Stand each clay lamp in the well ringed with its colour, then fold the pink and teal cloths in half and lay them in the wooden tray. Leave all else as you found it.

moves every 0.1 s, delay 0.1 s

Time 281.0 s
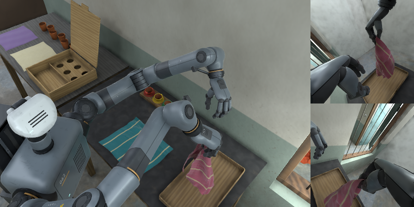C547 R543688377503599511595500469000t517542624i524553626m506548625r487547621e462651306 L557695426482597483448506585037t517480623i526426625m506426625r485426621e480694471

R494497498496501501500 L500500509501488505500
R496498499497501501500 L500500506500492503500
R498499499 L499500503500496501500
hold
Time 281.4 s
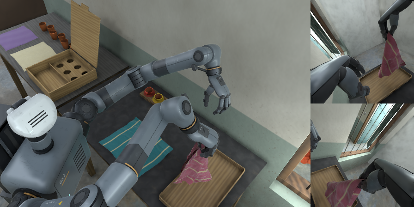C547 R541687376501600505595501468000t517542624i524553626m506548625r487547621e461649307 L557695430479596480433500574037t517480623i526426625m506426625r485426621e477693474

hold
hold
hold
L500500500
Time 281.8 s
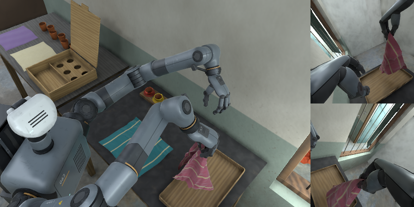C547 R540687375501600505595501468000t517542624i524553626m506548625r487547621e461649308 L557695430479596480432500573037t517480623i526426625m506426625r485426621e477693475

hold
hold
hold
hold
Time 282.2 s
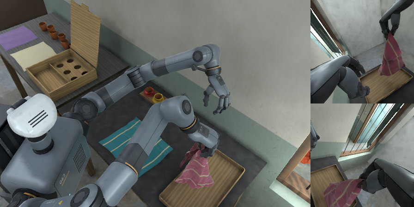C547 R540687375501600505595501468000t517542624i524553626m506548625r487547621e461649308 L557695430479596480432500574037t517480623i526426625m506426625r485426621e477693475

hold
hold
hold
hold
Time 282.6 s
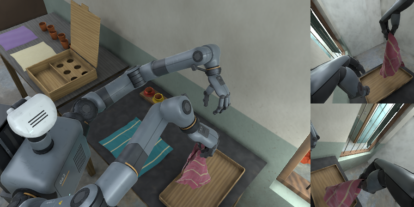C547 R540687375501600505595501468000t517542624i524553626m506548625r487547621e461649308 L557695430479596480432500574037t517480623i526426625m506426625r485426621e477693475

hold
hold
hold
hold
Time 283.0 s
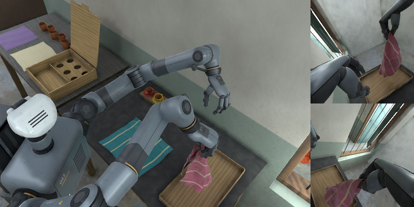C547 R540687375501600505595501468000t517542624i524553626m506548625r487547621e461649308 L557695430479596480432500574037t517480623i526426625m506426625r485426621e477693475

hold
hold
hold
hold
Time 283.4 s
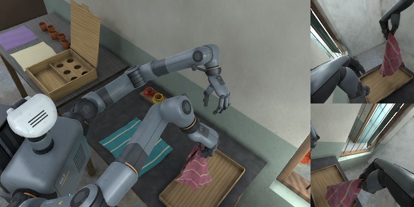C547 R540687375501600505595501468000t517542624i524553626m506548625r487547621e461649308 L557695430479596480432500574037t517480623i526426625m506426625r485426621e477693475

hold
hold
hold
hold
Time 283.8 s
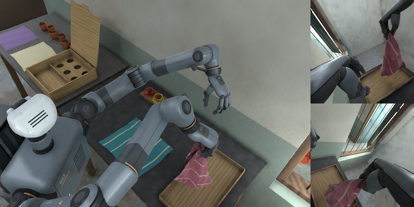C547 R540687375501600505595501468000t517542624i524553626m506548625r487547621e461649308 L557695430479596480432500574037t517480623i526426625m506426625r485426621e477693475

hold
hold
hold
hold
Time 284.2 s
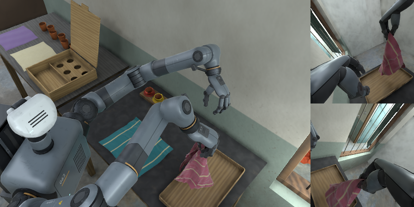C547 R540687375501600505595501468000t517542624i524553626m506548625r487547621e461649308 L557695430479596480432500574037t517480623i526426625m506426625r485426621e477693475

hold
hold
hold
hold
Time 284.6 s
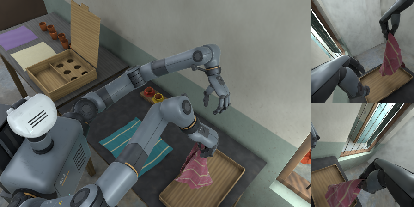C547 R540687375501600505595501468000t517542624i524553626m506548625r487547621e461649308 L557695430479596480432500574037t517480623i526426625m506426625r485426621e477693475

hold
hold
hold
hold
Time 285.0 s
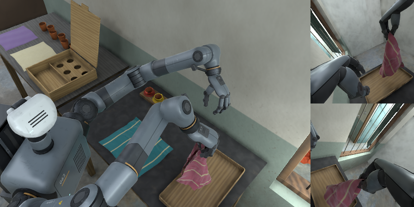C547 R540687375501600505595501468000t517542624i524553626m506548625r487547621e461649308 L557695430479596480432500574037t517480623i526426625m506426625r485426621e477693475

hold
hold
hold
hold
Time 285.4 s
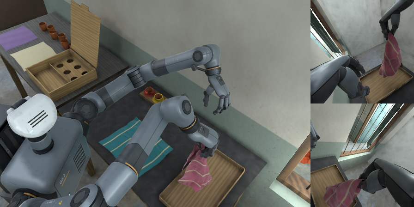C547 R540687375501600505595501468000t517542624i524553626m506548625r487547621e461649308 L557695430479596480432500574037t517480623i526426625m506426625r485426621e477693475

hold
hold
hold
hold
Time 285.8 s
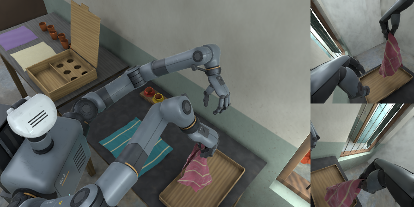C547 R540687375501600505595501468000t517542624i524553626m506548625r487547621e461649308 L557695430479596480432500574037t517480623i526426625m506426625r485426621e477693475

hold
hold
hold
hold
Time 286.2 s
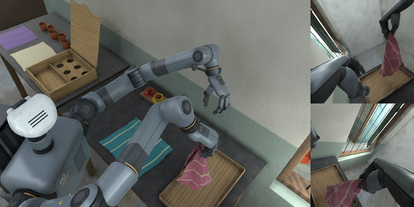C547 R540687375501600505595501468000t517542624i524553626m506548625r487547621e461649308 L557695430479596480432500574037t517480623i526426625m506426625r485426621e477693475

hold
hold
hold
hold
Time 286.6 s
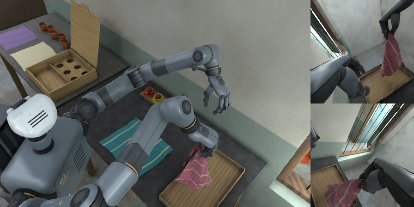C547 R540687375501600505595501468000t517542624i524553626m506548625r487547621e461649308 L557695430479596480432500574037t517480623i526426625m506426625r485426621e477693475

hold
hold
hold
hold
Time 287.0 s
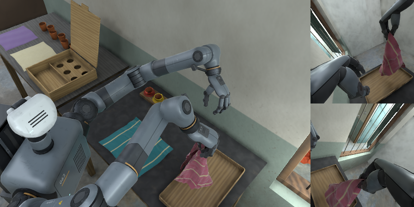C547 R540687375501600505595501468000t517542624i524553626m506548625r487547621e461649308 L557695430479596480432500574037t517480623i526426625m506426625r485426621e477693475

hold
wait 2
R501500498500502500500 L499504496499497501500
R502501496500505499500 L498508491498494502500
R504502493500508499500 L497513484497490503500
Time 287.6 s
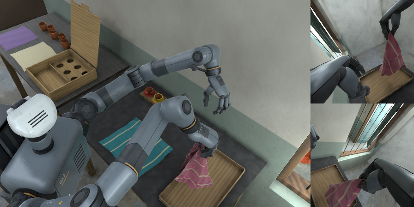C547 R541687375501600505594501466000t517542624i524553626m506548625r487547621e461649308 L557696429478595479431500572037t517480623i526426625m506426625r485426621e476693475

R506502491500511500500 L497518479496486504500m500501500r500501500e486505512
R507503489500513500500 L496521476495483504500i500501500
R507503489500514500500 L495522475495482503500i500499500
R508503489500515500500e501500511 L495523475494482503500t500496500i500502500m500501500
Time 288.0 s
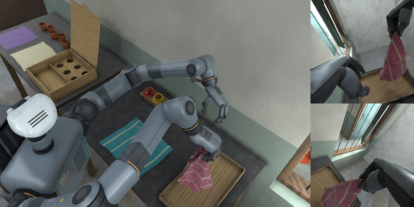C547 R543688371502600505588500452000t517542624i524553626m506548624r487547621e462650310 L556703420478593470418499557037t517480623i526427624m506427625r485427621e471696480

R507503489499514500500 L495522475494483503500t500499500i500501500r500501500
R507502489499514500500 L495522475494483502500t500496500i500502500m500502500
R507503489500514500500 L495522475494482502500t500501500i500499500m500501500
R507503489500513500500 L493522476493482502500t500501500i500501500
